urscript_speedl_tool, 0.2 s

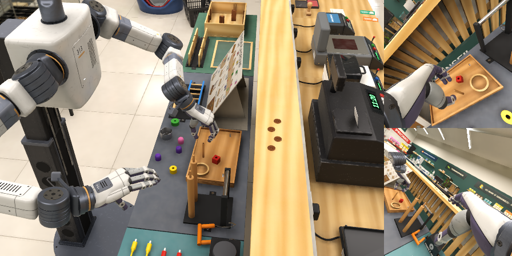R -159 775 685, 55 77 34, 66 -64 40, 96, tips 15 -12 123, 21 106 124, 4 106 125, -13 107 122, -28 104 102. L 22 962 1110, 0 100 0, -98 0 21, 37, tips 15 -21 124, 24 -73 125, 6 -73 125, -10 -40 66, -21 -39 60. Camera 1887, -1 64 77, 100 2 0

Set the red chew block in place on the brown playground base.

speedl(in_tool([0.000, 0.000, 0.000, 0.00, 0.00, 0.00]), a=5) # right
rq_move(0) # right
set_thumb([0.000, 0.000, 0.000]) # right
set_index([0.000, 0.000, 0.000]) # right
set_middle([0.000, 0.000, 0.000]) # right
set_ring([0.000, 0.000, 0.000]) # right
set_little([0.000, 0.000, 0.000]) # right
speedl(in_tool([0.008, -0.018, -0.007, 0.00, 0.00, 0.64]), a=5) # left
rq_move(157) # left
set_thumb([0.000, 0.000, 0.000]) # left
set_index([0.000, 0.000, 0.000]) # left
set_middle([0.000, 0.000, 0.000]) # left
set_ring([0.000, 0.000, 0.000]) # left
set_little([0.000, 0.000, 0.000]) # left
